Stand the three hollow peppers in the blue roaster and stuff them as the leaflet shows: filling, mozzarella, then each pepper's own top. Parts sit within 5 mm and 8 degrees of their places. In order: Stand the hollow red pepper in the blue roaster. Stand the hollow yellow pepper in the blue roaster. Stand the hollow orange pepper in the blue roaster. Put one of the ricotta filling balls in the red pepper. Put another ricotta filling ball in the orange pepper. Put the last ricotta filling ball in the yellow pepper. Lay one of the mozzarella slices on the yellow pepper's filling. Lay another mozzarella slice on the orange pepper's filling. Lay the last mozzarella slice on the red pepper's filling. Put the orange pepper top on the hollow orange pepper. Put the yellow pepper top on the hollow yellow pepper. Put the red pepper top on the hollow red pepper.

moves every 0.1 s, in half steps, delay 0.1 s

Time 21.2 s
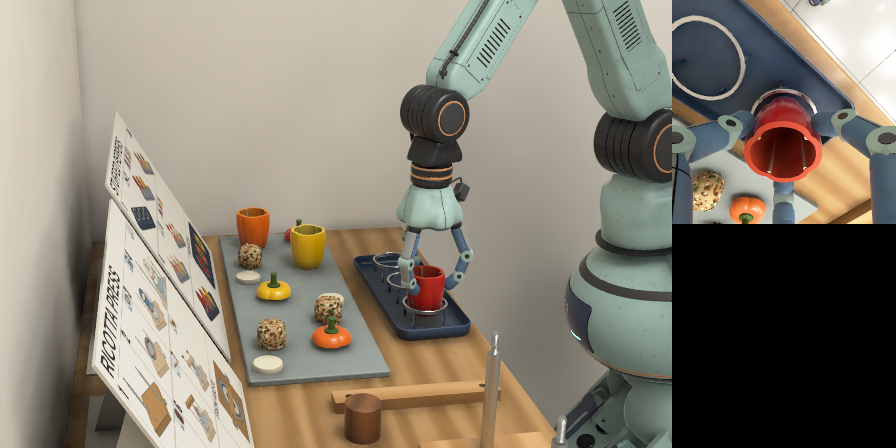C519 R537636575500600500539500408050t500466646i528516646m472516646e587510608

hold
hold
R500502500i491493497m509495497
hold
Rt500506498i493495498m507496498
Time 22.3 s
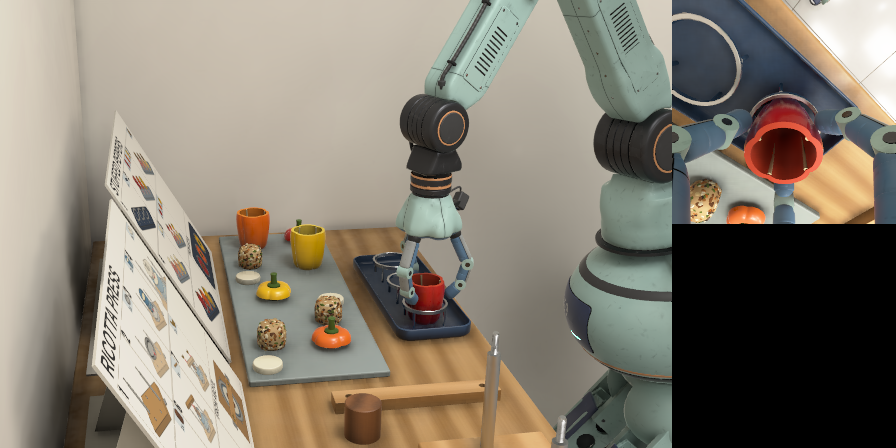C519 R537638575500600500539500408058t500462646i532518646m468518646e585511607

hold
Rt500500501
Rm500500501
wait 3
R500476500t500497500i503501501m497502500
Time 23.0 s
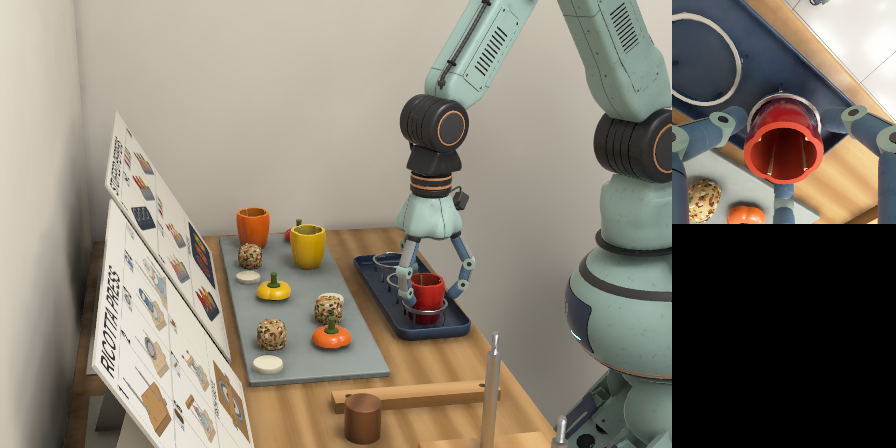C519 R537638575500600500539500408065t500459647i535521646m465520647e585511607

R497452505
R477450525
R454462547i501501500
R438474563
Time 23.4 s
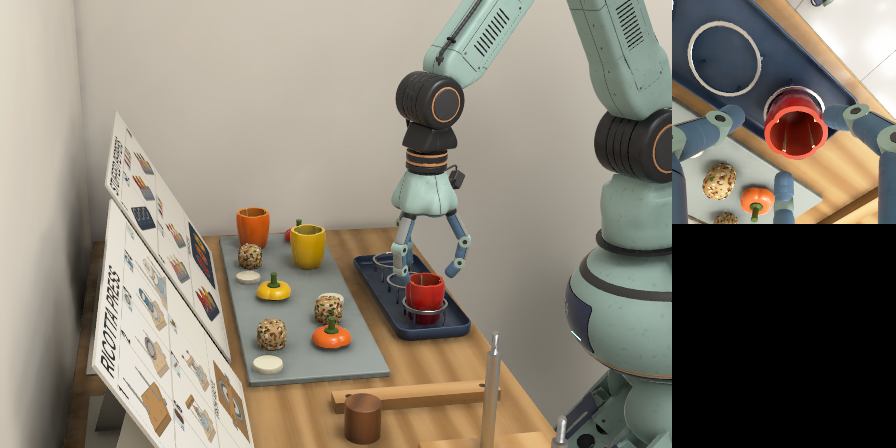C519 R533629579500600500539500408071t500456647i538521647m462522647e589509610

R433484570
R431490570
R431492570
R429492572
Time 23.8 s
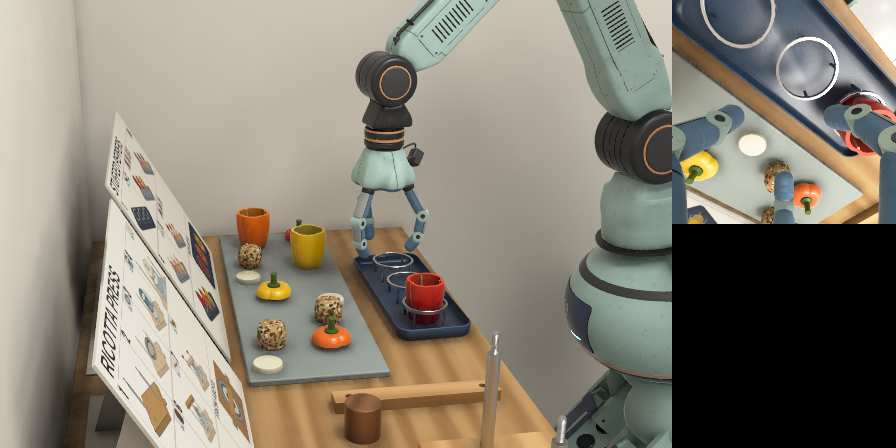C519 R519626594501600499539499408072t500456647i538522647m462522647e585510614

R431492572502500502500
R433492572
R431490572
R433492570
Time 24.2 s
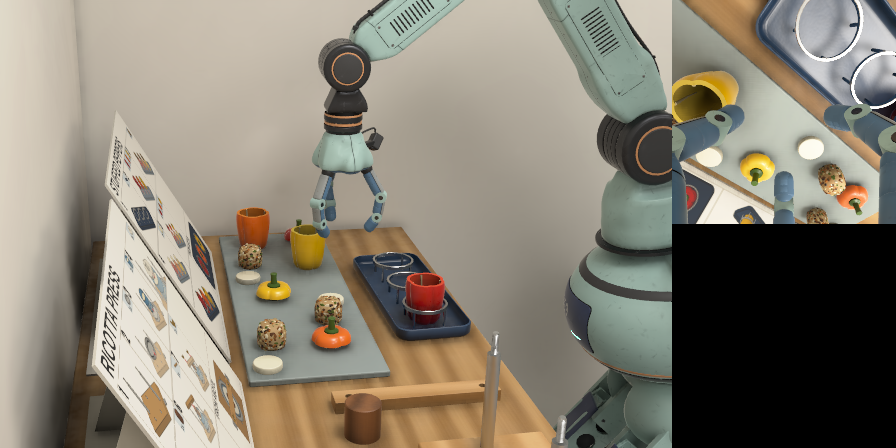C519 R504624610501600500539500408072t500456647i538522647m462522647e577514618

R436492563
R447494554
R459496542
R477496523
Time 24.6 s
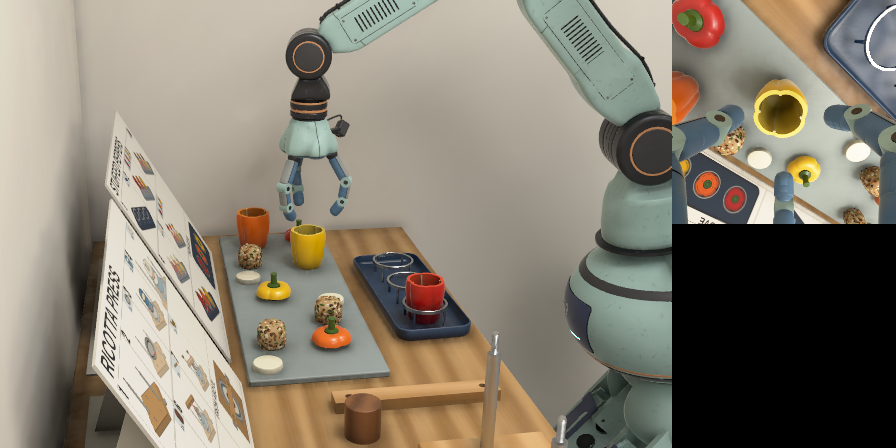C519 R491622623501600500539500408072t500456647i538522647m462522647e569520623

R493498507
R500500500
hold
R502504498
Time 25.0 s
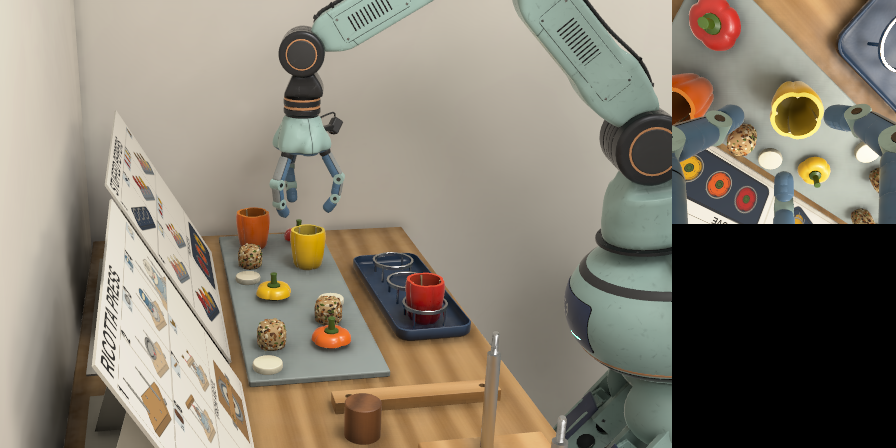C519 R489622625500600500539500408072t500456647i538522647m462522647e567522624

R511518494
R519534491t500501500i499499500m501499500
R515546492t500505499i494496499m506497499
R507552495t500501500i499499500m501500500
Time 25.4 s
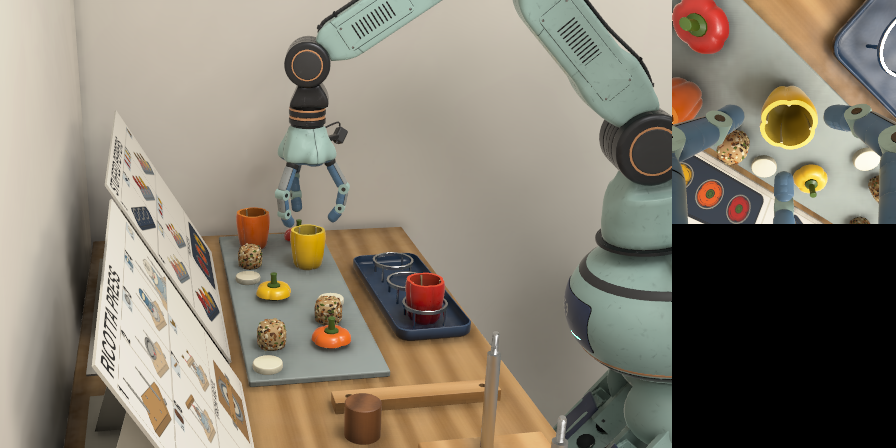C519 R492629624500600500539500408069t500457647i537521647m463521647e567522623

R502546500t500504499i495497499m505497499
R502534500t500499500i501501500m499500500
R500516500
hold
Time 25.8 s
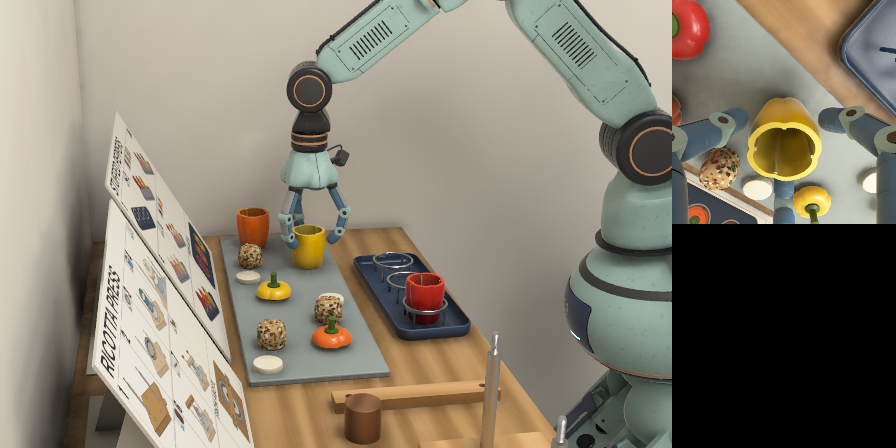C519 R492636624500600500539500408064t500459646i534520646m465520646e564524623

R500500500
Rt500506500i495497500m505497500
Rt500501500i499499500m502499500
Rt500505499i494496499m506497499
Rt500505500i496498500m504498500
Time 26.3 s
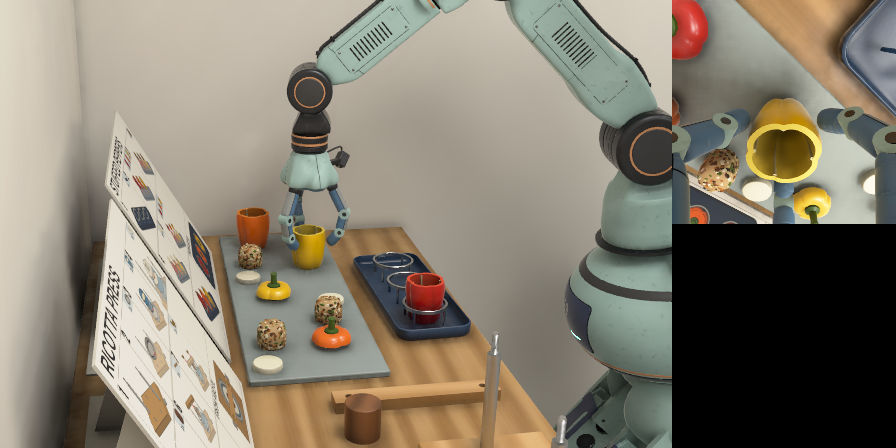C519 R492636624500600500539500408060t500461646i533519646m467519646e564525623

Rt500504500
Rt500504501i497498501m503498501
Rt500501500i499499500m501499500
Rt500504499i494497498m506497498
Rt500507498i490494497m510494497
Rt500508497i489494496m511494496
Rt500508498i490494497
Rm510495497
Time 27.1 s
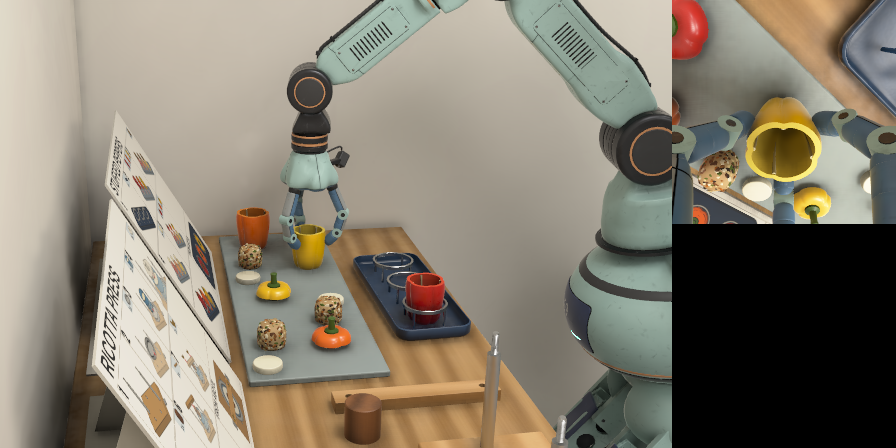C519 R492636624500600500539500408050t500466646i528517646m471516646e564524623

hold
hold
R506476499500502500500
R516454498500506500500
R541456492500518500500
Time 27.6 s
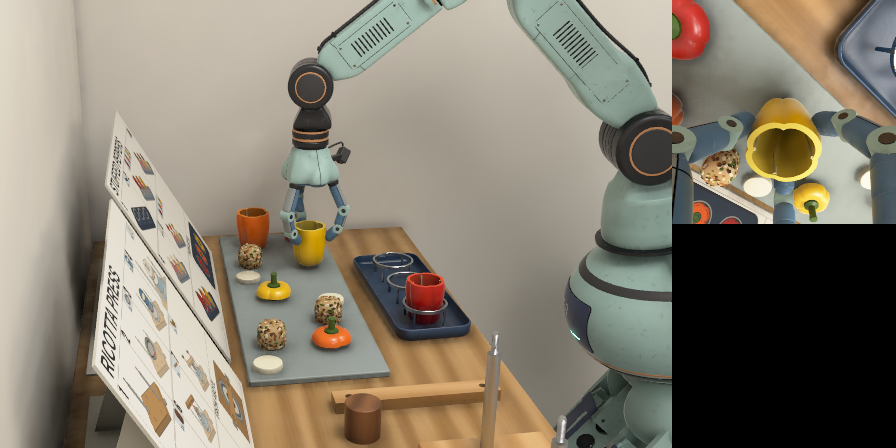C519 R493633624500600500538500408050t500466646i528517646m471517646e565523623

R563470489500528500500
R575482488500532500500
R581492487500534500500
R581498487500534498500
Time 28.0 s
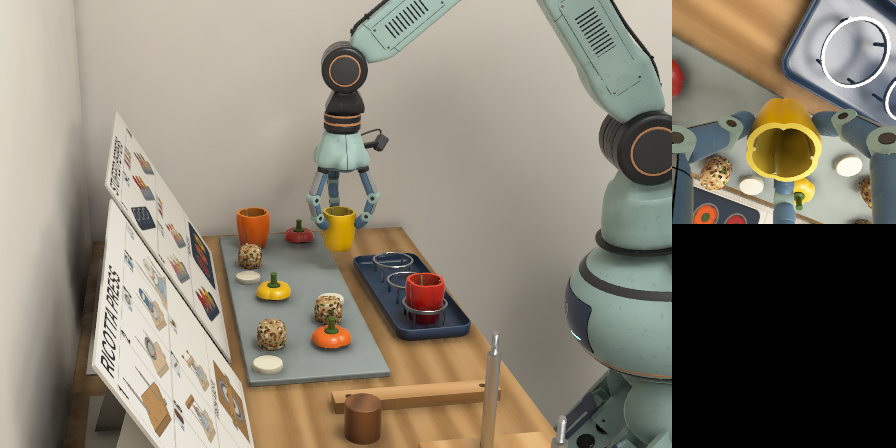C519 R507627621499600501518501402050t500466646i528516646m472517646e577515622

R579498485500534498500
R571498488500532498500
R559500490500526498500
R533500493
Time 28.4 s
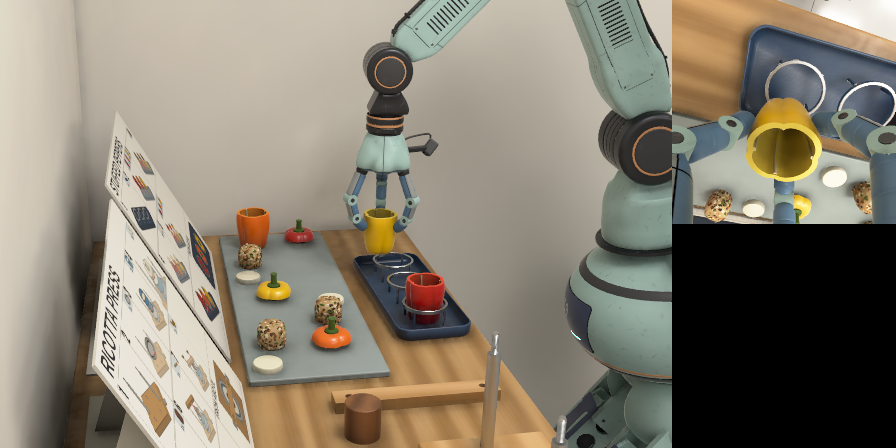C519 R523627618499600501493501400050t500466646i528516646m472517646e589508622

R510500499
hold
hold
R506516503498502500500
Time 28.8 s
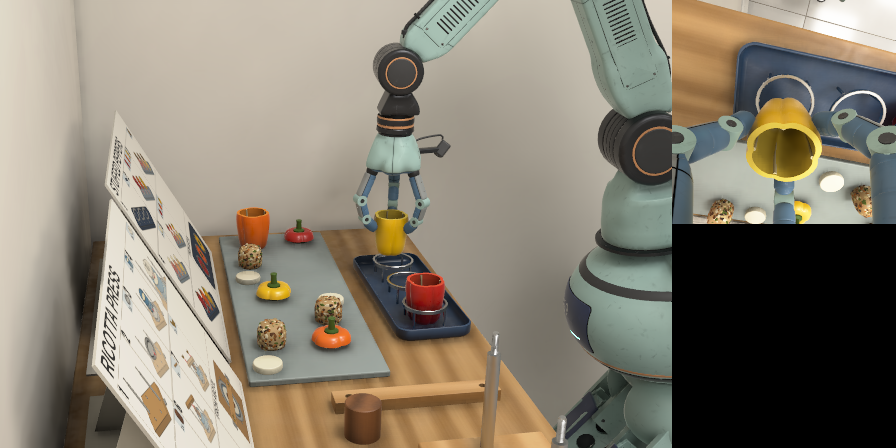C519 R526627618500600501490501401050t500466646i528516646m472517646e591507622

R511532505m509494497
R508540503500502500500
R502538500
R502532500
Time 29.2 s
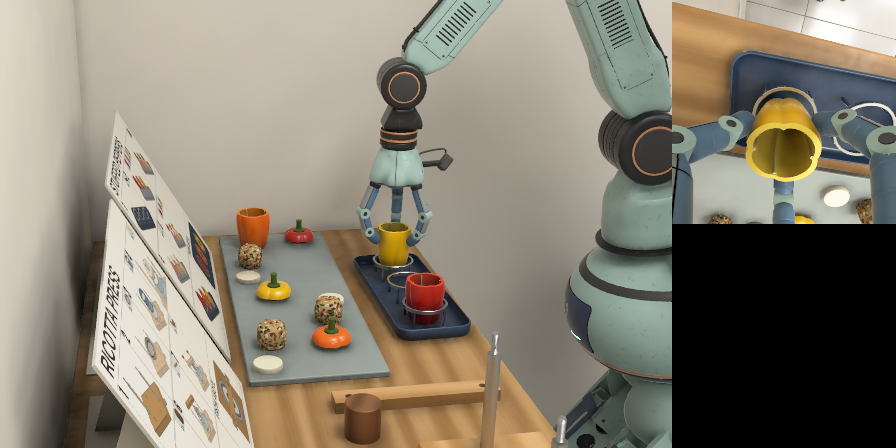C519 R528634618500600500488500401050t500466646i528516646m471516646e589508622

R500522500
R500512500
hold
hold
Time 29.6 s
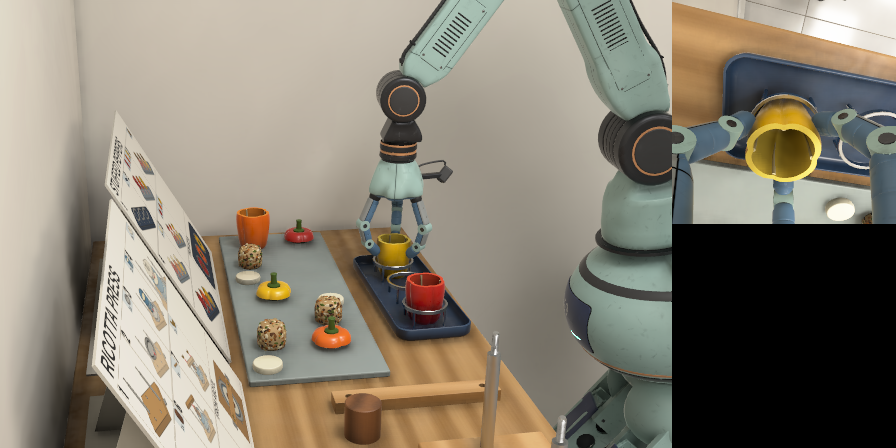C519 R528638618500600500488500401050t500466646i528517646m471516646e585510622

R500500500
hold
hold
hold
R500500500
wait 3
Rt500505498i494495498m507497498
Rt500501500i498499500m502499500
Rt500499500i501501500m499501500
Rt500497500i503502500m497502500
